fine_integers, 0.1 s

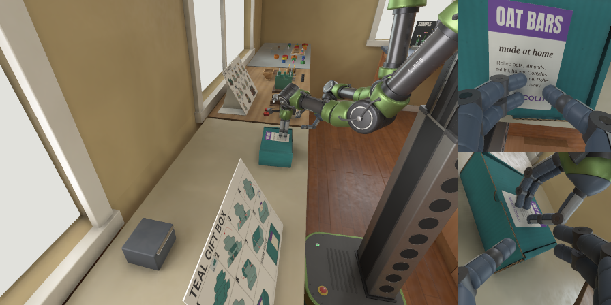R 330 -301 978, 81 54 -25, 47 -34 81, 40, tips 0 -29 146, 12 28 146, -12 28 147. L 417 -227 949, 4 -5 -100, -1 -100 5, 17, tips 0 17 146, 12 -17 147, -12 -18 147. Base. Camera 460 844 1554, 17 -81 -57, -98 -19 -3
32997,-30105,97775,16185,16374,17539,3979,0,-2912,14571,1152,2775,14638,-1151,2779,14681,41665,-22682,94860,30916,-80,559,1727,0,1710,14552,1152,-1654,14705,-1152,-1801,14691,0,0,0

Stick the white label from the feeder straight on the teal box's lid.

32683,-33305,97663,16956,14726,16783,3996,0,-2921,14567,1152,2788,14632,-1151,2792,14674,41495,-22569,93604,30926,-94,496,1600,0,1641,14525,1152,-1575,14674,-1152,-1686,14646,-4,-6,-1
